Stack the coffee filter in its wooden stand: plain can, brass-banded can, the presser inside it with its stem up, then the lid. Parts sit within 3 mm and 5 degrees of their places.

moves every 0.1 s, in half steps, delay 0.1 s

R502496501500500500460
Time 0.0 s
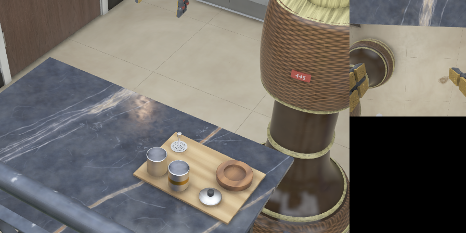C541 R495720628499600500411499545132e569577634

R502500495500498500460
R504504482500496500460
R503512460500494500500
R503520434500490500500
R503530414500486500460
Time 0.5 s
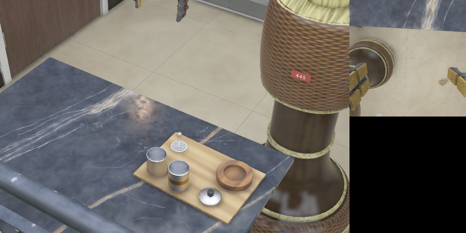C541 R495722623500600501409499542125e568578632

R502534402499482502460
R501536400497482501465
R501536398497482501500
R501534398498482499500
R501534398498482499500
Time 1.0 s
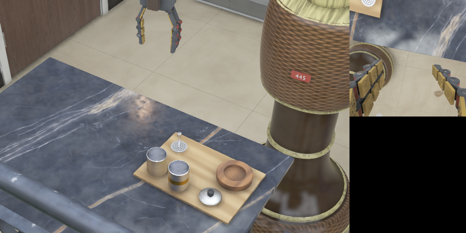C541 R494732597500600501404499528081e562584620

R501534398497482501500
R501536398497482501500
R501534398497482501500
R500534397497482501500
R501536398497480501500
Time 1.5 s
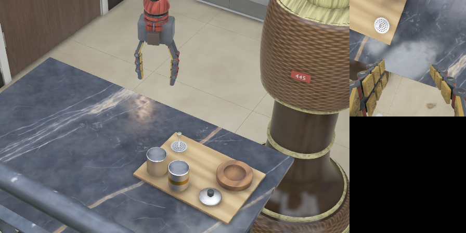C541 R494742571500600501401500513078e556593605

R501538398498478499500
R501538398498474499500
R500536397497470501500
R501536400497474501500
R502538402497484501500
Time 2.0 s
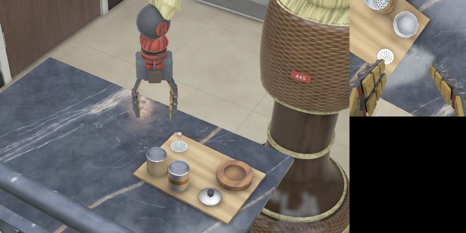C541 R494752544501600501400501491078e553606589

R501538413
R501534428
R500526450
R500516470
R501508487
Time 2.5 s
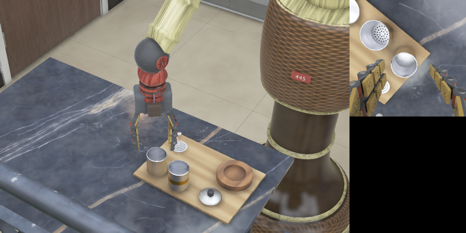C541 R494762526501600501401501486078e551619576

hold
hold
hold
hold
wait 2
R504492502
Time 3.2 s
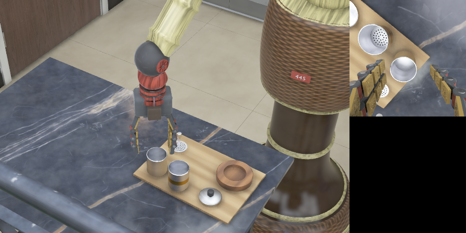C541 R494763525500600500401500486078e551620575

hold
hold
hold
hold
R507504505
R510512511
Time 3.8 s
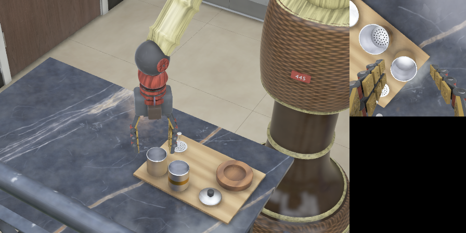C541 R494762525500600500401500486078e551620575

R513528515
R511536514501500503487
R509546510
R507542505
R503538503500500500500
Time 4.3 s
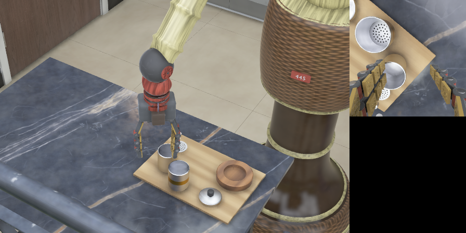C541 R496770527500600500401500486080e550624575

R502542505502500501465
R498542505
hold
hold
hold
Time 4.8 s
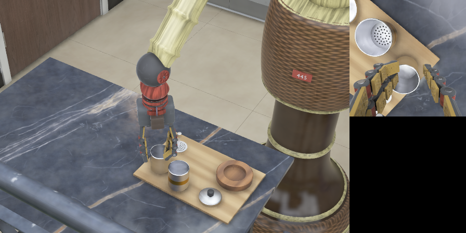C541 R496773527503600500401503486049e548628574

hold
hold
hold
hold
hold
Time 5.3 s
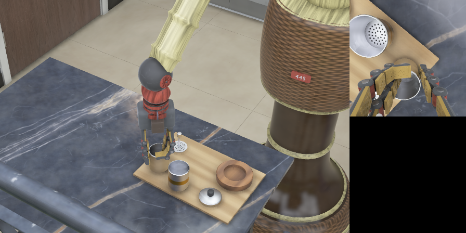C541 R496776527500600500401500486039e548628574

R504490502
R504478502
R504462502
R503454503499500502532
R504454506
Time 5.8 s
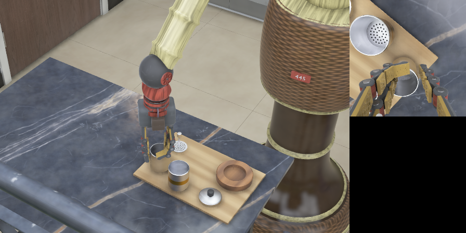C541 R496772527500600501401500486040e549625574

R506462511500500500500
R507478518
R508490521
hold
R504496506
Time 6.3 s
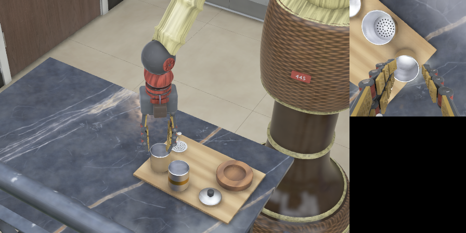C541 R497765531500600500401500486054e551619577

hold
hold
hold
hold
R505508502500500500491
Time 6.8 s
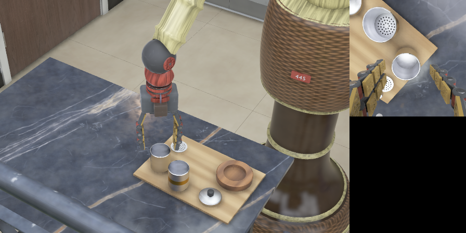C541 R497765531500600500401500486078e551618578

R507520503
R509536504
R506542501
R504536500
R502522501
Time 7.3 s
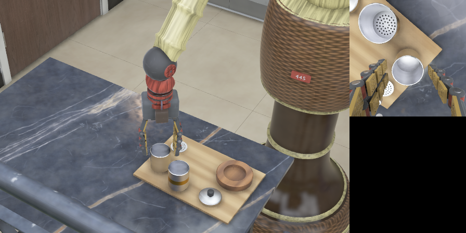C541 R498772532500600501401500486069e550623576

R502506501
hold
hold
R502496501500500500476
hold
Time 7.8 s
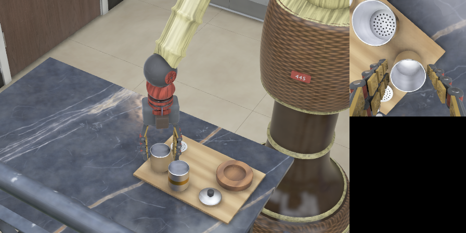C541 R498776532500600500401500486069e549625576

hold
hold
hold
hold
hold
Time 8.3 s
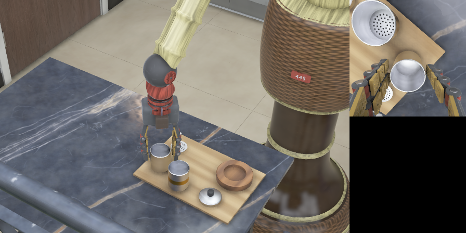C541 R498776532500600500401500486058e549626575

hold
hold
hold
hold
hold
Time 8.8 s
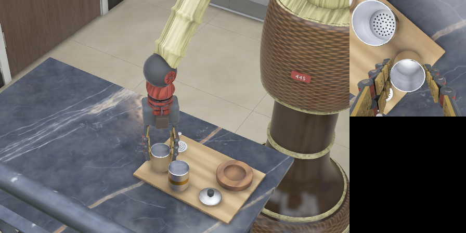C541 R498776532500600500401500486054e549626575

R502484501
R502468501
R502438501
R504416500
R512406499
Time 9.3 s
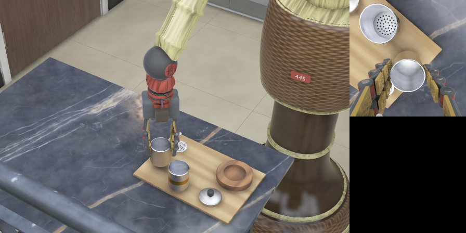C541 R498768532500600500401500486054e551621577

R526414496
R550442491
R574472485
R596502481
R604516478
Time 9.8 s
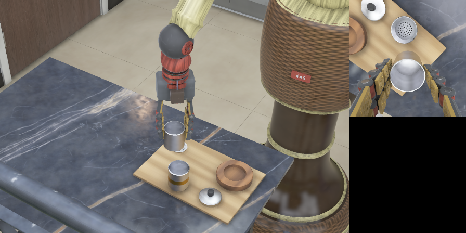C541 R510754529500600500401500486054e559607579

R607522480
R609522480
R607522480
R602522482
R586524483
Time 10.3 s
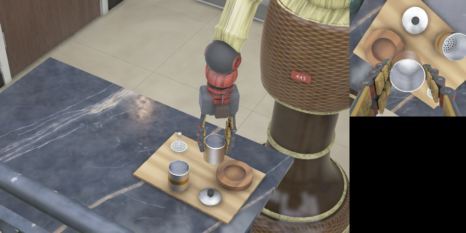C541 R537760524499600501401500486054e572605573

R568526489
R542524494
R521518498
R506508501
R501500503
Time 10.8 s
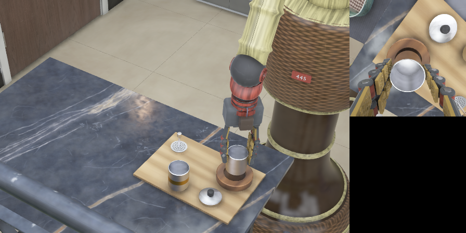C541 R549767521500600500401500486054e578608568

hold
hold
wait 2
R499498502
R497498503
hold
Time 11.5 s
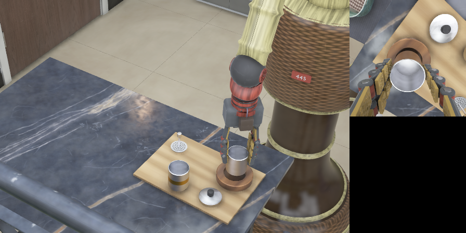C541 R549767521500600500401500486054e578608567

R499496502
hold
hold
R500504500
R500514500
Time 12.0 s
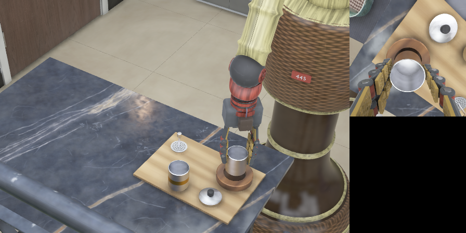C541 R549767521500600500401500486054e578608567

R500520500
R499518502
R501514503499500502500
R501510503
R499506502
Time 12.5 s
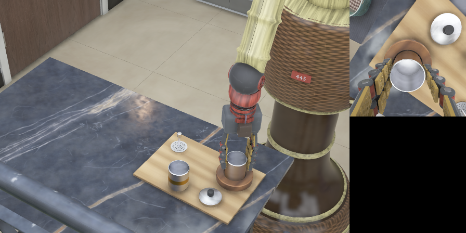C541 R549772521500600500401500486054e577612566

R499502502500500500524
hold
hold
hold
hold
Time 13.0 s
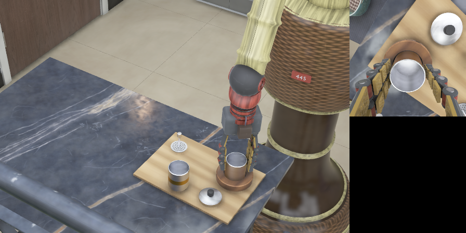C541 R549773521500600500401500486063e577613565

hold
hold
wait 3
R499482502
R499468502
R496446500
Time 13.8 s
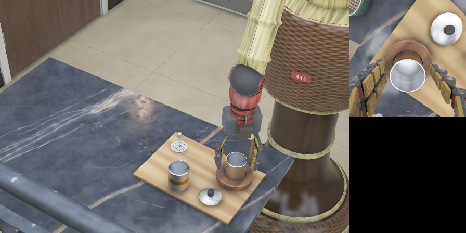C541 R549772521500600500401500486078e577612565

R491436500
R467444494
R442468492
R414488486
R397498481
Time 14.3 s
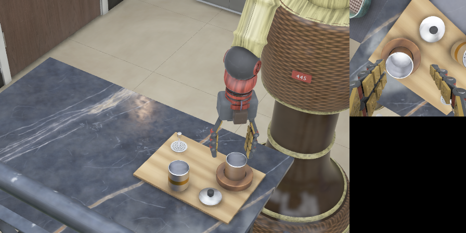C541 R543760520499600500401499486078e576605570

R391500480
R394500484
R408502486497500501500
R428510490
R458514492
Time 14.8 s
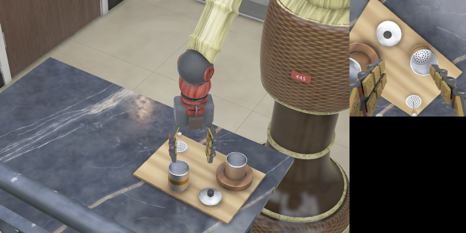C541 R517761515501600500401501486078e563614569

R482516496
R496508498
hold
hold
hold
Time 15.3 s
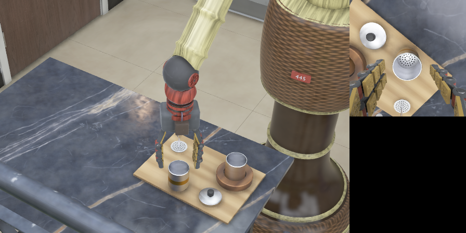C541 R510764514500600500401500486078e559619568

hold
hold
hold
R504496500
hold
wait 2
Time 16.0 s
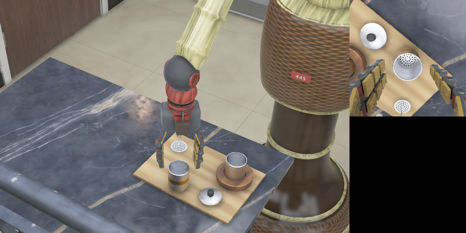C541 R511764513500600500401500486078e560619568

R502506501500500500487
R502518501
R502532501
R502538501
R504534502
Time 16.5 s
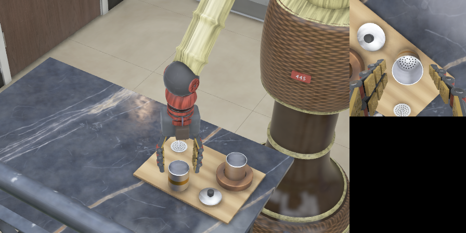C541 R511769513500600500401500486072e559622567

R502520501
R502506501
hold
R501496503
R501496503500500500480
R502498501
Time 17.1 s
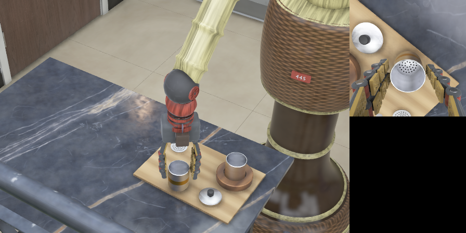C541 R511774513500600500401500486065e558626566

hold
hold
hold
hold
hold
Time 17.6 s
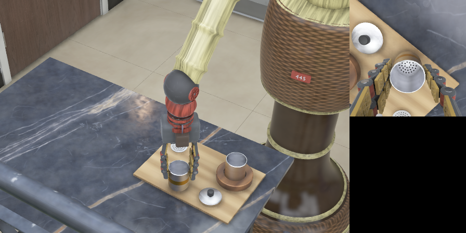C541 R511774513500600500401500486055e558626566

hold
hold
hold
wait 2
R503484503
R505470502
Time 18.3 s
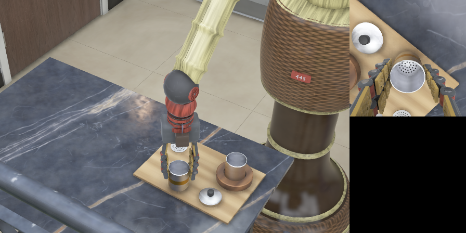C541 R511773513500600500401500486054e558626566

R512446503
R526430505
R548420510
R570426515
R586440518
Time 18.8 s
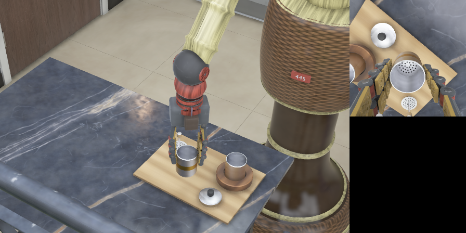C541 R517759515499600499401499486054e563614569

R595456518
R599470519
R597478519
R584484517
R567492516
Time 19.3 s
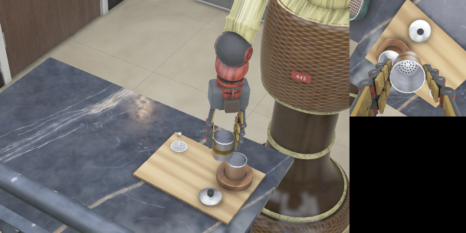C541 R541750519499600500401499486054e577600573

R543502510
R524508506
hold
hold
R499496502500500500500
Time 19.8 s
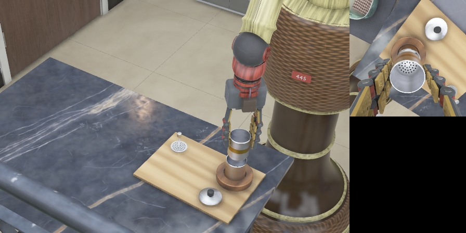C541 R549752521500600500401500486054e582598574

hold
R501496503
hold
hold
R498496504
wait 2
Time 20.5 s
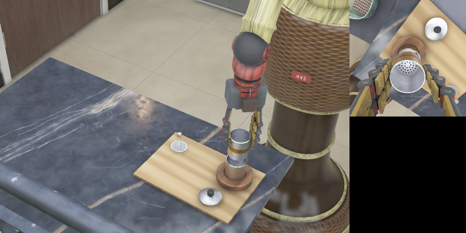C541 R549751521500600500401500486054e582598574

hold
R499506502
R498516499
R499524502
R500520500
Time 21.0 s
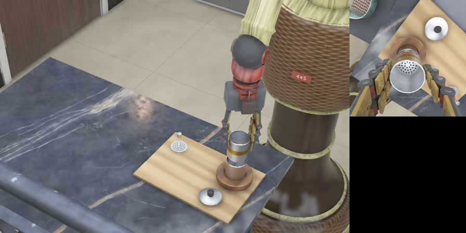C541 R549754521500600500401500486054e581599573

R499516502
R499510502
R501506503
R499500502500500500518
R499498502
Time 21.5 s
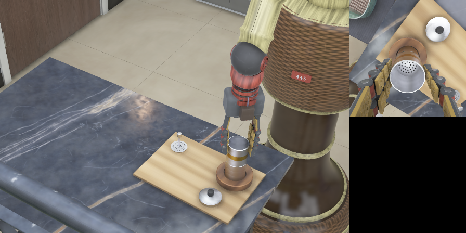C541 R549758520500600500401500486054e580602571

hold
hold
hold
hold
hold
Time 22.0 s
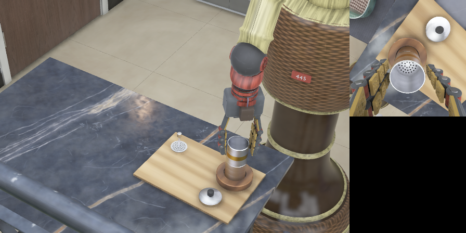C541 R549758520500600500401500486070e580602571

R501496503
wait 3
R499482502
R499466502
R496440505
R490430513500500500464
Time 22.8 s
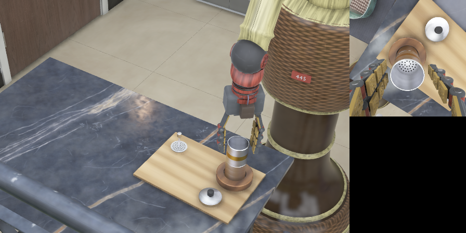C541 R549754520500600500401500486072e582598573

R469442526
R448472543
R428508558
R418528567
R416540572
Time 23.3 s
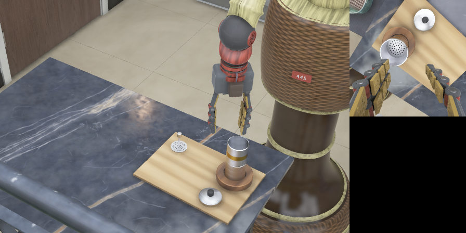C541 R539746528500600500401500486060e578594580

R414540571
R415542569
R420544567
R436550555
R457552538
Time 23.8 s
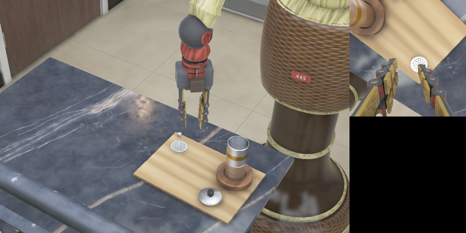C541 R517757545501600500401501486036e562602586

R479546519
R492530508
R499512502
hold
R504498502
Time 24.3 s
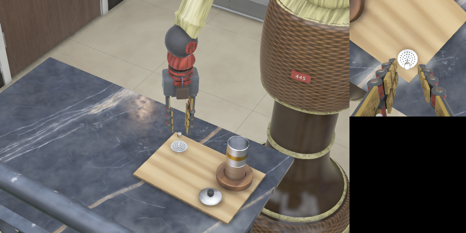C541 R511767550500600500401500486036e556610586

hold
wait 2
R503496499
hold
R504496500
hold
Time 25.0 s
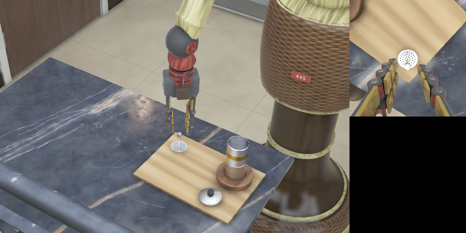C541 R511767550500600500401500486036e556610586

hold
R502496501
R502502501500500500485
R500510500
R501518503
R501518503
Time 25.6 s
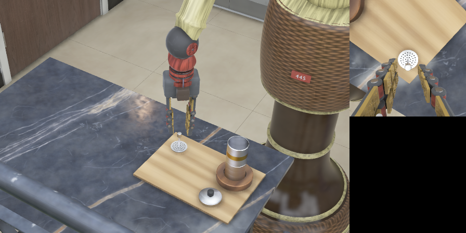C541 R511768550500600500401500486036e555611585

R502512501
R502504501
hold
hold
R502496501499500502479
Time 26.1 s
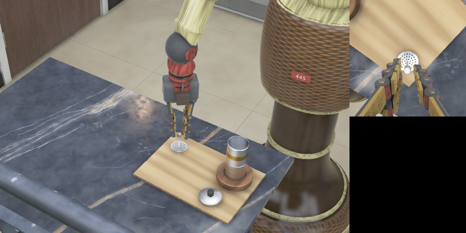C541 R511772550500600500401500486021e554613584

hold
hold
hold
hold
hold
